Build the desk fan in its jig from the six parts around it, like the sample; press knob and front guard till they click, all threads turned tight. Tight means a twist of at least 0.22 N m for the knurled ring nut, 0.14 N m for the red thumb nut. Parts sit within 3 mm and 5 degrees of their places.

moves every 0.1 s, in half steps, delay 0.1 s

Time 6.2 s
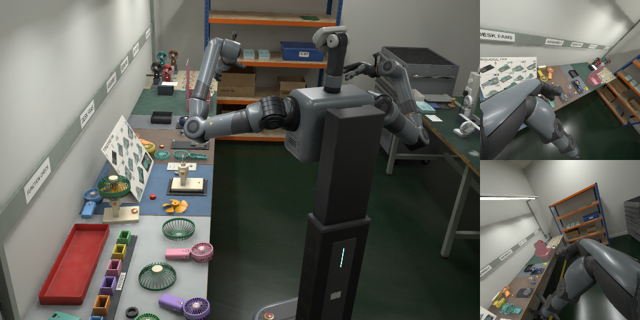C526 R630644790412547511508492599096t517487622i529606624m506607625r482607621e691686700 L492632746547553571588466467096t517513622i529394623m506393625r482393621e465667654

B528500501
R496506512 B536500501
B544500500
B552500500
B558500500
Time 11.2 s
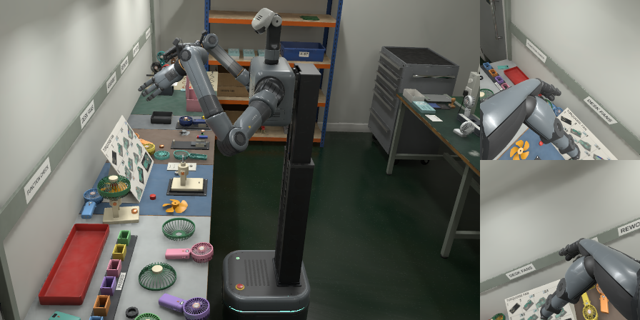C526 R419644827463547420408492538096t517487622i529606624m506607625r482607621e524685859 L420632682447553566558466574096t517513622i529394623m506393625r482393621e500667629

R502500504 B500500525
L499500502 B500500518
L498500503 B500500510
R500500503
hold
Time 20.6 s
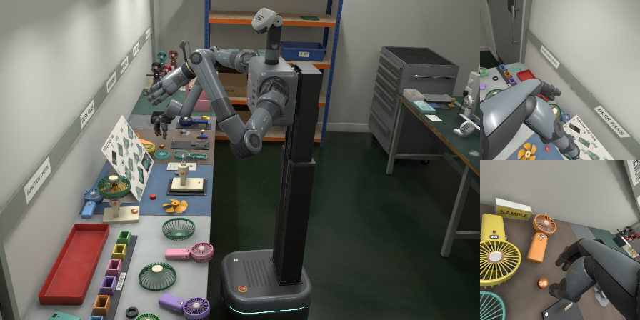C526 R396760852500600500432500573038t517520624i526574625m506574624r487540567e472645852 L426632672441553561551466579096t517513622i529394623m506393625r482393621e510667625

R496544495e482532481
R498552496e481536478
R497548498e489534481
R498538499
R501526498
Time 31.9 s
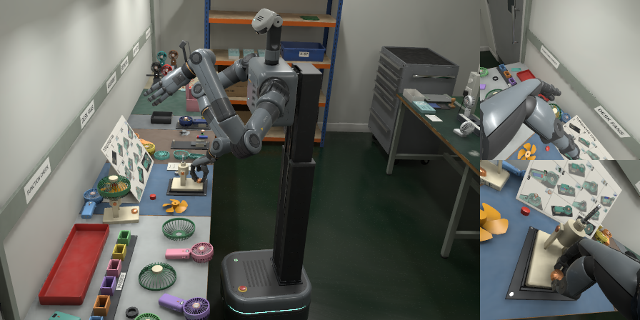C526 R459767739500600500407500537018t516528623i525563625m506562624r486543556e457679806 L426632672441553561551466579096t517513622i529394623m506393625r482393621e510667625

R500508500
R500510500
hold
R500498500t502512497
hold
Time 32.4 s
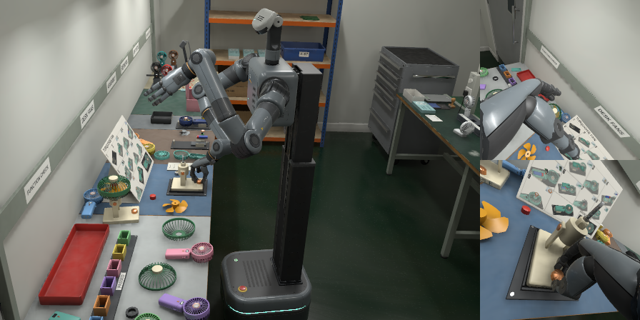C526 R459769739499600500407499537018t516528623i525563624m506562624r486543556e458680805 L426632672441553561551466579096t517513622i529394623m506393625r482393621e510667625

hold
hold
hold
hold
Rt501506499i500496499m500497499
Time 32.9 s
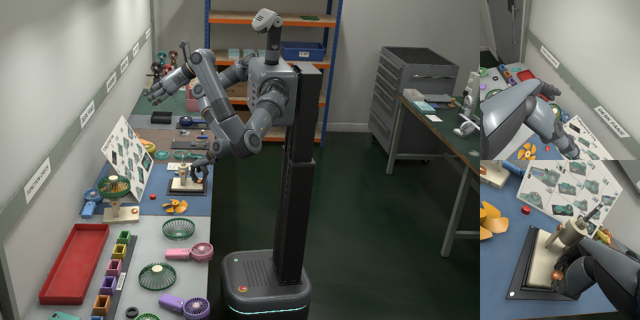C526 R459768739500600500407500537018t516528623i525563625m506562624r486543556e458680806 L426632672441553561551466579096t517513622i529394623m506393625r482393621e510667625

Rt500501500i500499500m500499500
Rt500499500i500501500m500501500
Rt500499500i500502500m500502500
R500490500t500498500i500503500m500503500
R501482498t500498500i500503500m500503500
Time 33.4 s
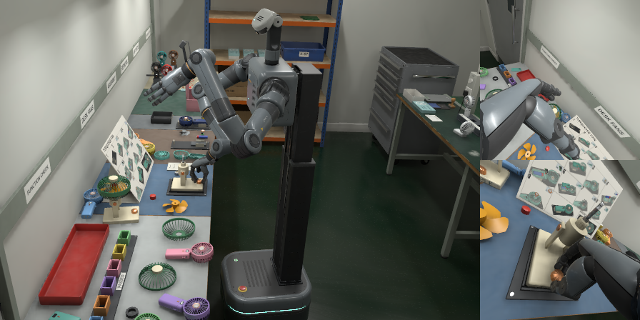C526 R459768739500600500407500537021t516526624i525565625m506563624r486543556e458680806 L426632672441553561551466579096t517513622i529394623m506393625r482393621e510667625

R501478498t500495500i501506500m500507500r500499504
R501482498t501497500r500499505
R500490500i500503500r500499505
R500496500r500499505
Rr500499505
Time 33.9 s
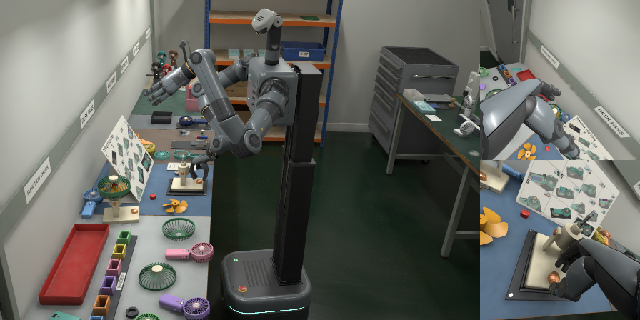C526 R459764738500600500407500537032t517522624i526571625m506570624r487542561e457678807 L426632672441553561551466579096t517513622i529394623m506393625r482393621e510667625

Rr500499504
Rt500503500i500497500m500497500r500499503
Rt500505500i500495500m500495500
Rt500505500i500495500
Rt500505500i499495500m500495500
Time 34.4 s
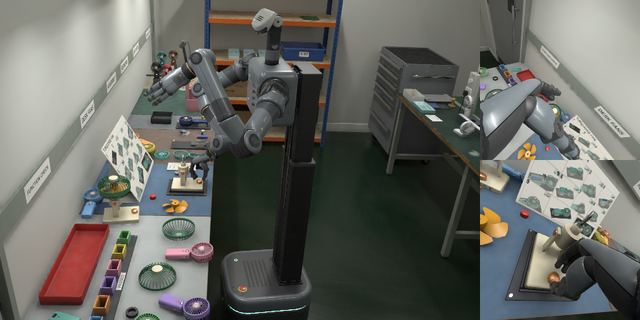C526 R459764738500600500407500537026t517525624i525568625m506568624r487540567e457678807 L426632672441553561551466579096t517513622i529394623m506393625r482393621e510667625

Rt500504500i499495500m500495500
Rt500504500i499495500m500495500
Rt500504500i499494500m500495500
Rt500504500i499494500m500495500
Rt500504500i499494500m500495500
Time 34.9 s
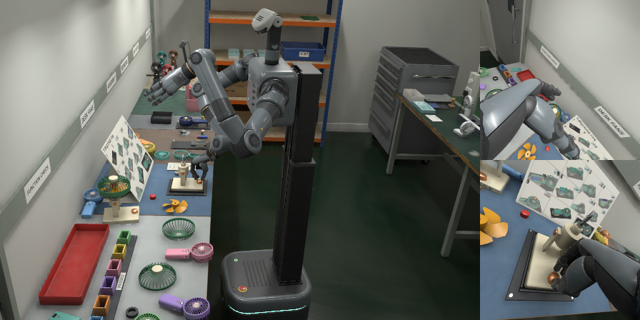C526 R459764738500600500407500537012t517532624i525560625m506560625r487540567e457678807 L426632672441553561551466579096t517513622i529394623m506393625r482393621e510667625

Rt500504500i499494500m500495500
Rt500505500i499494500m500495500
Rt500505500m500495500
R500506500t500505500i500497499m500496500
R500512500t500505500
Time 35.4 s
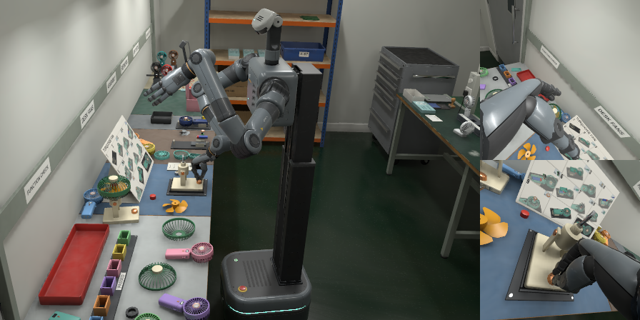C526 R459764738500600500407500537000t517538624i524552625m506553625r487540567e457678807 L426632672441553561551466579096t517513622i529394623m506393625r482393621e510667625

R500514500t500504499i500497499m500498499
R503518500t501508497i500496498m500497498r500500497
R503520500t501512496i499492498m500495498
R503522502t501507498i500495499m500498500r500500497
Rm500499500r500501498
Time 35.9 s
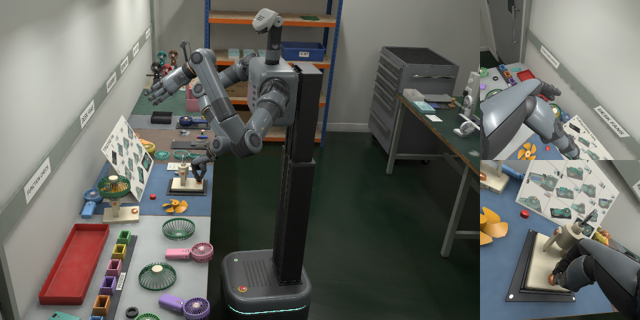C526 R459765738498600500407499537000t516540624i524550625m506549623r487540564e457679806 L426632672441553561551466579096t517513622i529394623m506393625r482393621e510667625

R502524501
hold
hold
R504502501t501504498i500499499m500502500r500500501
R507478500t501492500i501514503m500514502r500499502
R523444500t500479500i502523502m500524501r500499503e491482508
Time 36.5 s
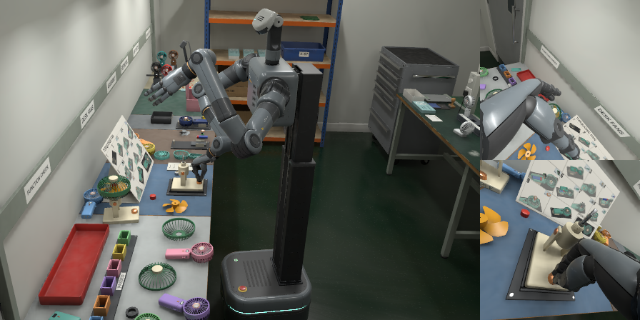C526 R459765738500600500407500537000t516539624i524549625m506550624r487541563e457679806 L426632672441553561551466579096t517513622i529394623m506393625r482393621e510667625

R542420502t501476500i503530501m500528501r500499503e490480510
R550416508497498500500t500481500i502522498r500500502e493482512
R537422514494498501500e494480521
R489440527489496501500e491456551
R440458542482492504500e494432586
